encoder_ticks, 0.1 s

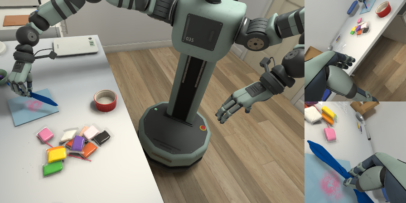R joints 117 39 -15 55 -36 -24 -32, 609 -491 70, 9 3 -100, 96 25 10, 2, tips 14 28 106, 19 43 106, 4 43 106, -11 40 103. L joints 160 43 22 116 20 -27 -65, 467 199 206, -1 0 -100, -64 77 1, 81, tips 13 10 103, 18 -89 104, 3 -90 105, -11 -91 103. Torso joints 610. Camera 950 95 623, -68 -21 -70, -40 91 11
3380,2491,1873,2674,1638,1770,1683,2,14,28,106,19,43,106,4,43,106,-11,40,103,3867,2536,2294,3364,2280,1741,1305,81,13,10,103,18,-89,104,3,-90,105,-11,-91,103,610

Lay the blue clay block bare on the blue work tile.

3358,2500,1892,2649,1631,1755,1687,0,14,47,100,17,33,102,4,37,103,-11,39,102,3867,2535,2295,3364,2280,1741,1305,81,13,10,103,18,-88,104,3,-89,105,-11,-91,103,610
